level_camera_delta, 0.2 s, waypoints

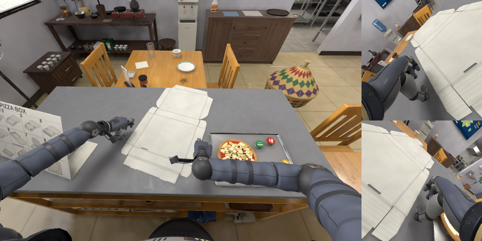R 79 642 324, 3 98 17, 17 -18 97, 28, tips 16 17 107, 16 77 107, 6 43 74, -10 40 66, -21 39 60. L -280 642 454, 9 98 15, -49 18 -86, 29, tips 16 -17 107, 16 -77 107, 6 -44 74, -10 -40 66, -21 -39 59. Base. Camera 678, 0 77 64, 100 0 0

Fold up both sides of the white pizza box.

R500500499499500500499t499501500i499500500m500501500r500500500l500500500 L499500500499500500499t500500500i501500500m500500500r500500499l501500498
